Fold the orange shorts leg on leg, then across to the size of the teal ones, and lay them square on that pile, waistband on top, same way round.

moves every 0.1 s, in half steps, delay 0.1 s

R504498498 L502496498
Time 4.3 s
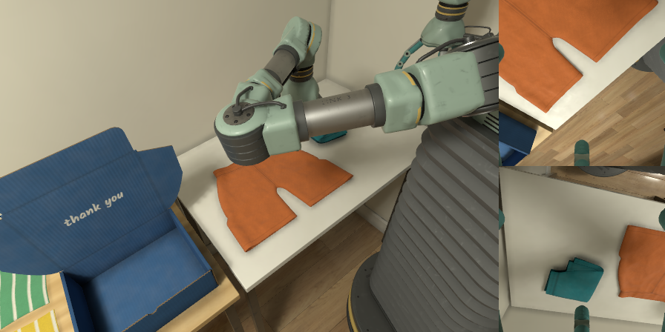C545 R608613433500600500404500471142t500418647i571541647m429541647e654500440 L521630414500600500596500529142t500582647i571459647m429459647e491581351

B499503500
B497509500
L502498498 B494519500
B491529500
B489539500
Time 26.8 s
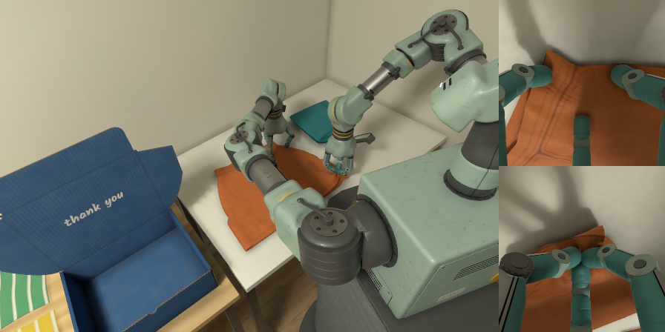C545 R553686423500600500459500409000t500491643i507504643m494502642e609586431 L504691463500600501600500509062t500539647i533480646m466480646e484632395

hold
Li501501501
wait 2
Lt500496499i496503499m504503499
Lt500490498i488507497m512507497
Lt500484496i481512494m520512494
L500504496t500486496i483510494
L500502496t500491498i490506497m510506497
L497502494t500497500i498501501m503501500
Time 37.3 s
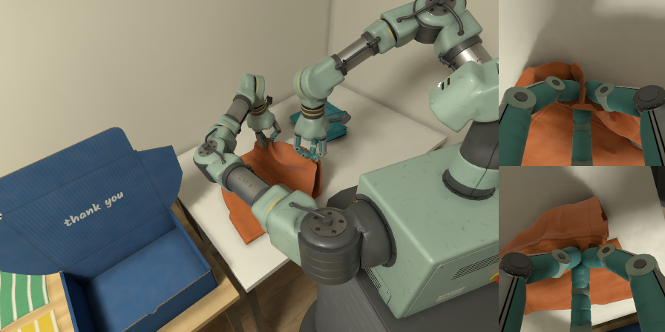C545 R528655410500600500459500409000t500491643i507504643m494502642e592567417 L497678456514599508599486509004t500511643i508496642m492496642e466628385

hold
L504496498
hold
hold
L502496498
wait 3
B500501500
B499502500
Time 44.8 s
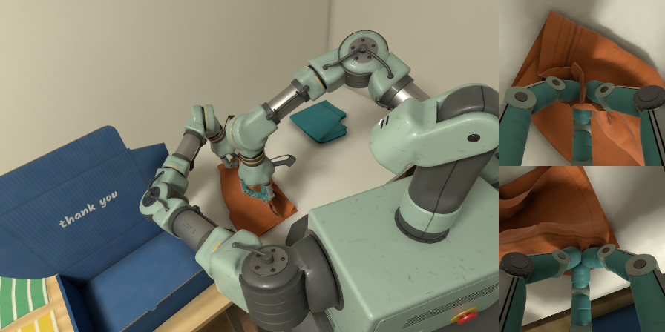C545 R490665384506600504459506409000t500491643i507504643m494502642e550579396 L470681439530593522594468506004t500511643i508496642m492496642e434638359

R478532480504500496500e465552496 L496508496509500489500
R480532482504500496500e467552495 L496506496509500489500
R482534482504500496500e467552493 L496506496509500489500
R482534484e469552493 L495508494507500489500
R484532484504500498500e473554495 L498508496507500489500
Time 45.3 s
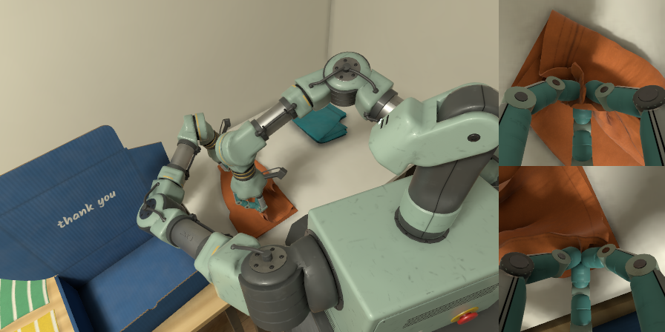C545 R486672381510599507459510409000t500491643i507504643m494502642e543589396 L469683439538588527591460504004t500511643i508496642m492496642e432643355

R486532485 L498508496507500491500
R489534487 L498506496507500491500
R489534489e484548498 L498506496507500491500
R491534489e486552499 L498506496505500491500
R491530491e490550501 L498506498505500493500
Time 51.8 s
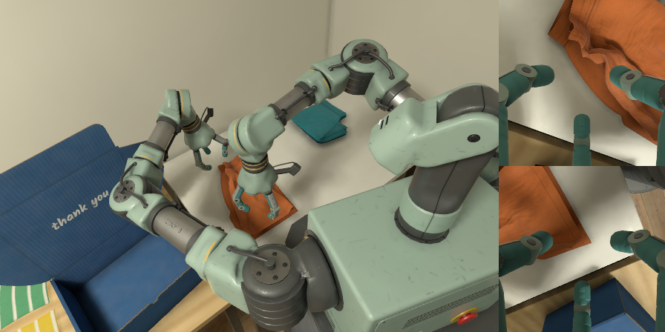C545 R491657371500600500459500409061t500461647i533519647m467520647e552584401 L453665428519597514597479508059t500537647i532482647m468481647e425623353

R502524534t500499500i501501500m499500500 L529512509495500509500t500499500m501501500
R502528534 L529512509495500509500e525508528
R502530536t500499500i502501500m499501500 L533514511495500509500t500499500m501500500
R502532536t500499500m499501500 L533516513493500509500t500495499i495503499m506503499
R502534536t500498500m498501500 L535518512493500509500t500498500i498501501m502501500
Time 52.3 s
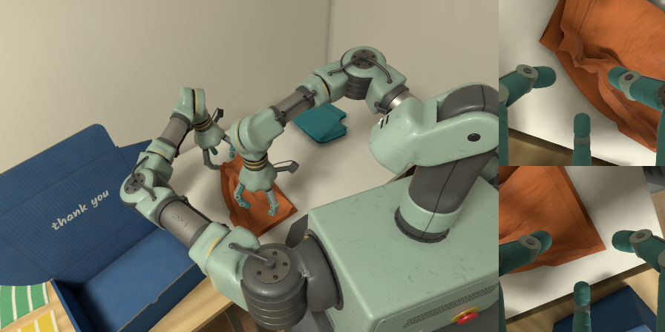C545 R491663378501600500459500409063t500460647i535520647m466520647e554589404 L459668431514599510598485509055t500535647i531482646m469482647e430624358

R502536534 L534520515493500511500t500495499i494503499m506504498
R502538534500500502500i501500500 L536520514495500511500t500500501i500500501m501500500
R499538532 L536522514495500511500m499499500
R499540532 L534522515495500509500t500501500m498499501
R499540530 L536524514495500509500
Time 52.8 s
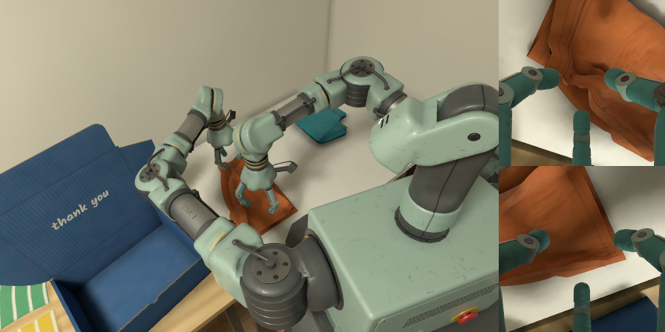C545 R490671385500600500459500409066t500459647i536521647m464521647e555597407 L465673434507600505599493509048t500533647i528484647m473484646e436624364

R499542530 L534524517495500507500
R499542528 L534524517495500507500
R497542526 L532526517495500507500
R498540520 L528526515497500506500
R499538514 L521528512497500506500
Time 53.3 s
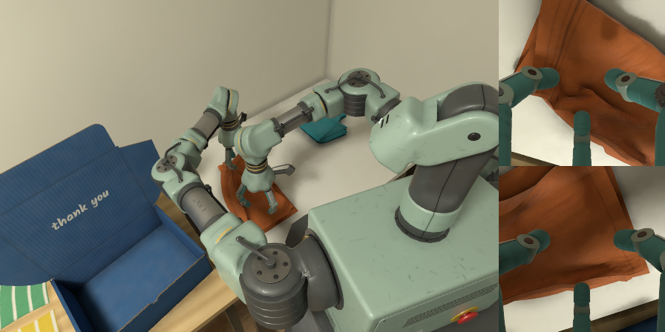C545 R489681392500600500459500409066t500459647i536521647m464521647e556605409 L471679437502600501600498510049t500532646i528484647m472484646e443625371

R501536506 L515530507
R502534502 L510530503
R502532498 L506530499
R502528498 L504528500
L502518500
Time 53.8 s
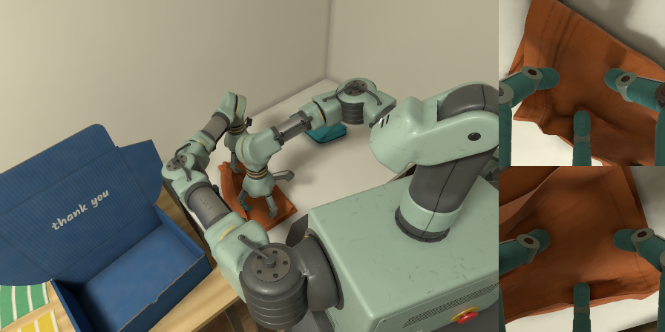C545 R489689393500600500459500409066t500459647i536521647m464521647e555611409 L474686439500600500600500509049t500532646i528484647m472484646e448628373

hold
L504500498
hold
hold
hold
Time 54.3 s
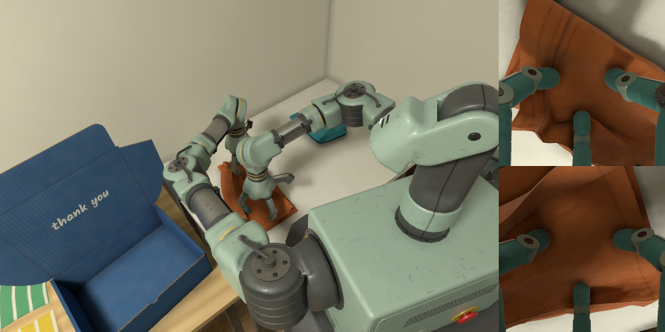C545 R489690393500600500459500409067t500459647i536521647m464521647e555613409 L474688439500600500600500510049t500532646i528484647m472484646e448630373

R502498498 L498498496
R500500496 L493498495
R497500494 L489498493
R495500494 L487496491
R495498492 L485498490
R493498493i500501500m499501500 L485498490
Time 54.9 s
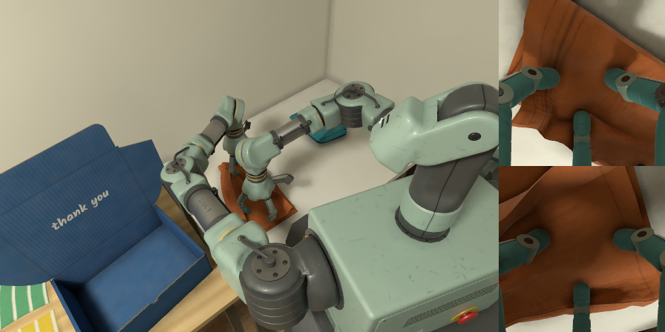C545 R488691393500600500459500409067t500458647i536520647m464520647e555613409 L472688438500600500600500510049t500532646i528484647m472484646e447630372

R493498491 L483498490
R493498493i501501500 L481498490e493510493
R493498493 L479498490
R493498493 L479498490
R493498493 L479498490
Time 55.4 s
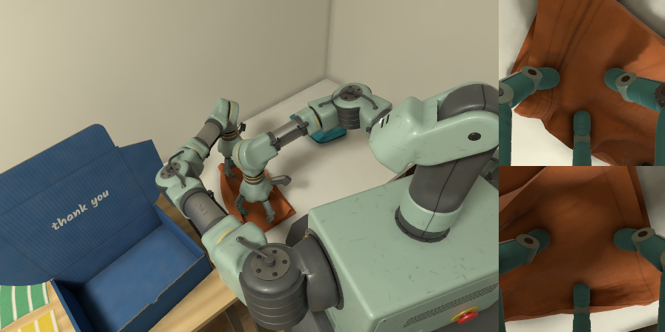C545 R486691391500600500459500409068t500458647i537521647m464521647e553614408 L468688436500600500600500510049t500532646i528484647m472484646e444631370

R493498493 L477500490
R493498493 L477500490
R493498493 L477502490
R495498494i500501500 L477500490
R498498496 L477500490
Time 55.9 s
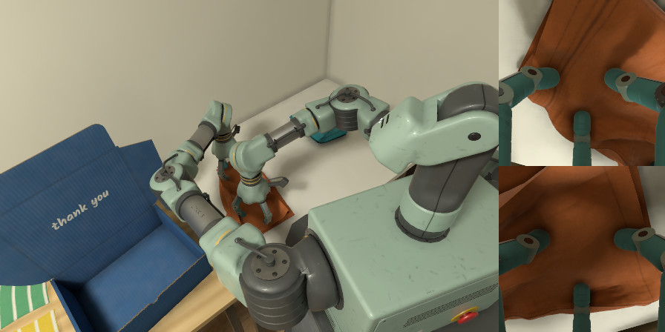C545 R485691390500600500459500409068t500458647i537521647m464521647e551614406 L462689435500600500600500509049t500532646i528484647m472484646e441631368

R500498496 L475500491
L477500492
L477500492
L477498492
L477498492
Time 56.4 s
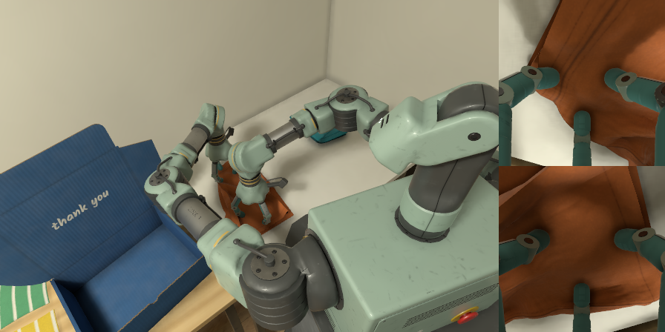C545 R484691390500600500459500409068t500458647i537521647m464521647e550614406 L457689434500600500600500509049t500532646i528484647m472484646e438631366

L479498492i499500500
Ri500501500 L479498492
L481498492
Ri500501500 L483496492
Ri500501500 L485496493
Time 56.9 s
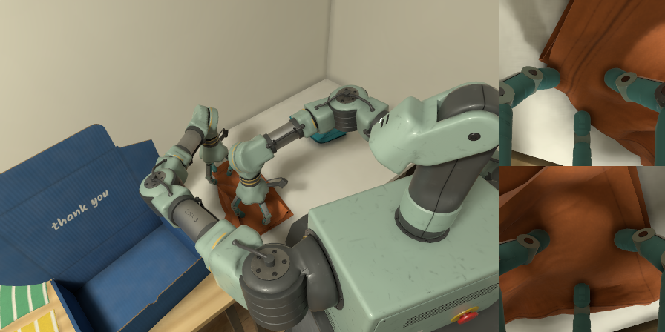C545 R484691390500600500459500409068t500458647i536521647m464521647e550614406 L452690432500600500600500510048t500532646i527484647m472484646e436630364

Ri500501500 L487496493
Ri500501499 L489496495
hold
L498496496i500499500
Rm500501499
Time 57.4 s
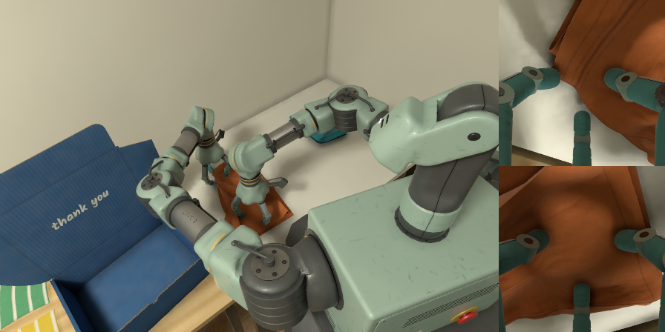C545 R484691390500600500459500409068t500458647i536522646m464521647e550614406 L450689432500600500600500510048t500532646i527484647m472484646e435630362

Ri500500501 L502498498
Ri500499501
hold
R502488500m500500501 L502492498t500501500i502499500m499499500
R504472498 L502482498
R506454497m500499501 L500472498t500502500i503499500m498499500
R510444497 L500464498
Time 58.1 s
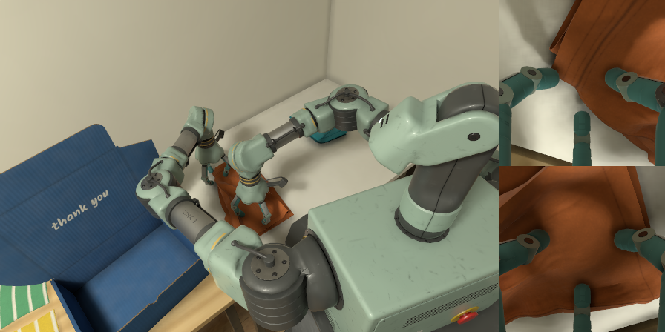C545 R484689390500600500459500409068t500458647i536521647m463522646e551613406 L449689431500600500600500510050t500533646i528483647m471484647e435630362

R514440499500502500500 L498458498t500503500i503499500m498498500
R520442500500504500500 L496456500502500498500i502499500
R528442501500506500500 L496456500504500496500t500503500i502498500m497498500
R538444500500508500500 L494456501505500493500i502499500
R549442503500510500500 L494456499505500491500t500503500i503498500m497499500
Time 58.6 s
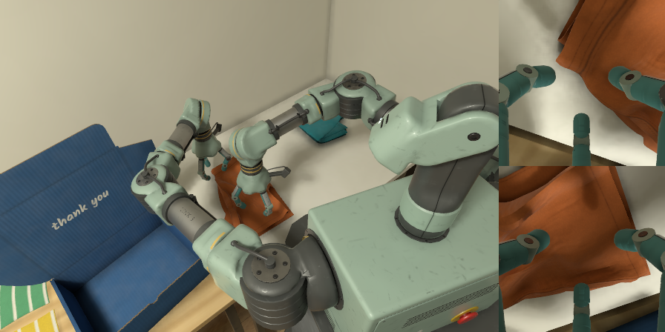C545 R487678390500600500457500410068t500458647i536521647m463521647e553604407 L448681432501600501600499510057t500537646i532482647m469481647e433625362

R559444504500510500500 L494456499505500491500
R567444507500510500500 L492458499505500491500t500503500i503498500m497499500
R575448508500510500500 L492462499505500493500m498499500
R580450512500510498500 L492466499505500493500t500502500i502499500m498498500e496494496
R582454514500510498500 L492468501505500493500t500502500e498496498
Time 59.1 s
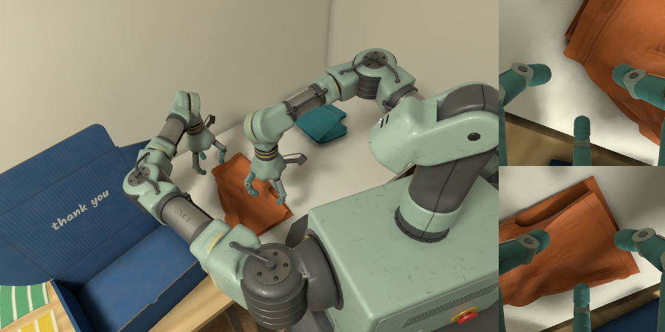C545 R498667391499600500451500413068t500458647i536521647m463521647e564593411 L447673432507600504599493509065t500541646i535480647m465480647e431621360

R580460516500512498500 L494472501505500493500t500502500i502499500m498499500e498498496
R578464516498512500500 L494478499e500498500
R576468516500514500500 L496482498504500498500
R576470516500514500500
R576472516500514500500
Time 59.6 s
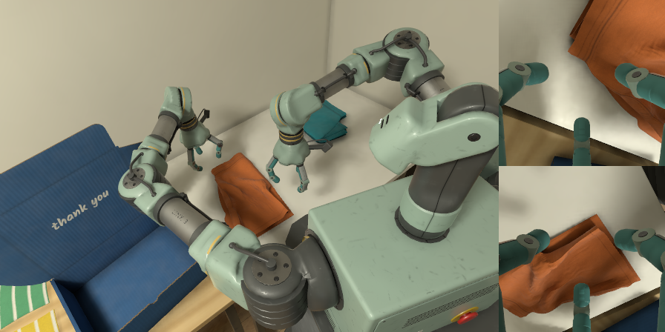C545 R514659394500600500444500417068t500458647i536521647m464521647e580586414 L445668432511599508599489509069t500543646i537479647m463479647e430620358

R574472516500514500500
R574474516500514500500
R574476518500514498500
R572478519500512498500
R572482517500512498500
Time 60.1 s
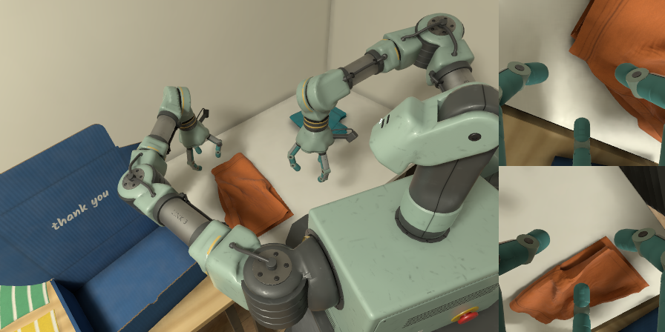C545 R529654398499600500436500423068t500458647i536521647m464521647e596580415 L445668432511599508599488509070t500543646i537479647m463479647e429621358

R568484517500512500500
R566488515500512500500
R562490516500510500500
R558492514500510500500
R554492514500508500500
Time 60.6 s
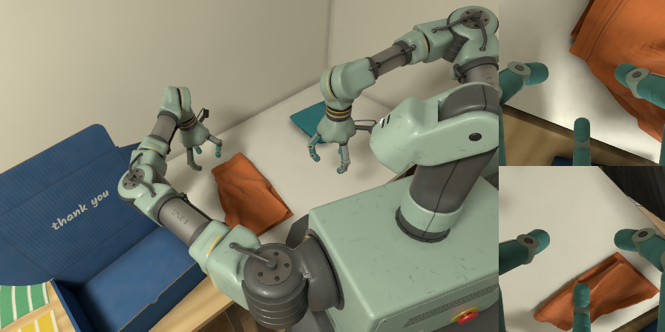C545 R543651402500600500429500429068t500458647i536521647m464521647e611579414 L445668432511599508599488509070t500543646i537479647m463479647e429621358

R548494513500508500500
R537496508
R523498504
R510498501
hold
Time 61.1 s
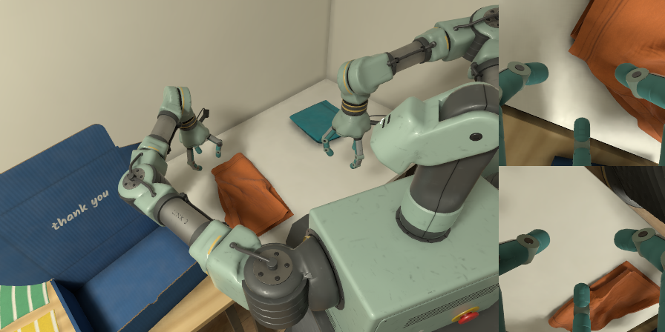C545 R552651404500600500426500433068t500458647i536521647m464521647e621579412 L445668432511599508599488509070t500543646i537479647m463479647e429621358

hold
L506498501498494500500
L511498507498488500500t500501500m499499500
L515498512496480500500
L516500514496476500500t500501500i501499500
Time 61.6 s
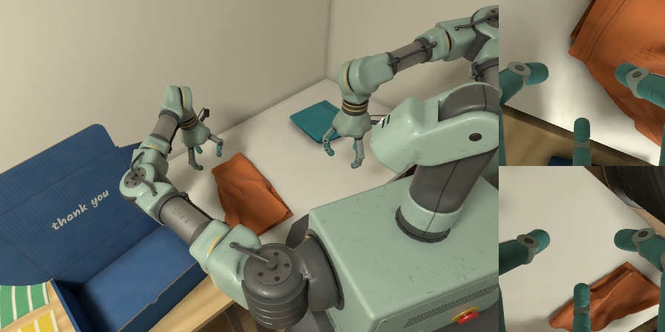C545 R552651405500600500426500433068t500458647i536521647m464521647e621579412 L446668433511599508599488513070t500543646i537479647m463478647e430620359

L518500514494474501500
L520504516494472501500t500501500m499500500
L520504516492470501500
L520508518492468503500t500501500i501500500m499499500
L520508518492466503500t500501500
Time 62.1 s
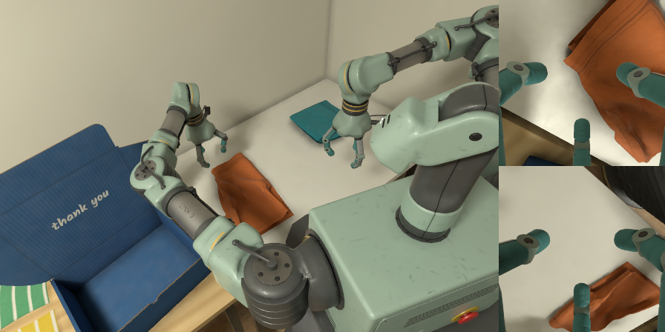C545 R552651405500600500426500433068t500458647i536521647m464521647e621579412 L449669437509599505594490532072t500544646i538478647m462478646e434620364

L522512520494466503500t500502500i502499500m499499500
L522512518494464501500t500501500i501499500
L522514518492464501500t500501500i501499500m499500500
L522514518492464503500
L522516516492466503500
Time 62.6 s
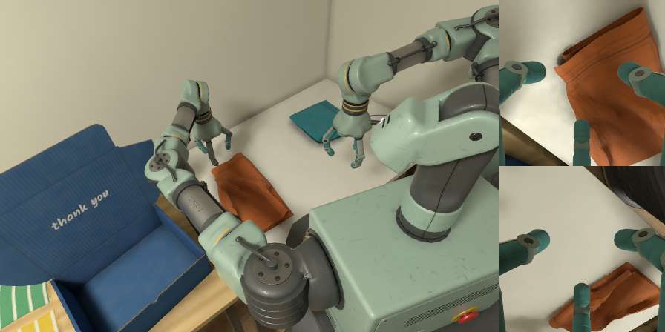C545 R552651405500600500426500433068t500458647i536521647m464521647e621579412 L453672441507600502583493555075t500545646i539477647m461477646e441621369

L522518516494466503500
L520520514494468503500
L520522514494470503500
L517524512494470503500
L517526512496472504500
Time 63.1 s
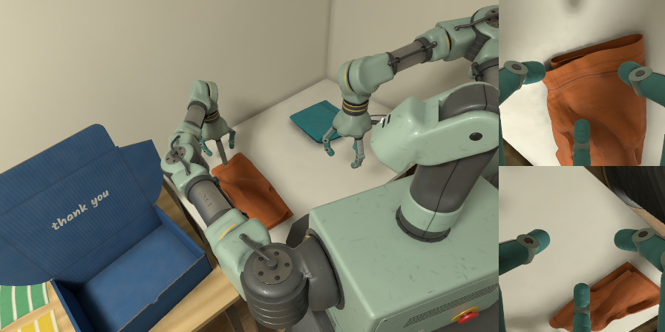C545 R552651405500600500426500433068t500458647i536521647m464521647e621579412 L457677445505600498568498574075t500546646i539477647m461478646e449622375

L515526510496474504500
L515526508496476502500
L513524507496478502500
L511522505496480502500
L510518503498484502500
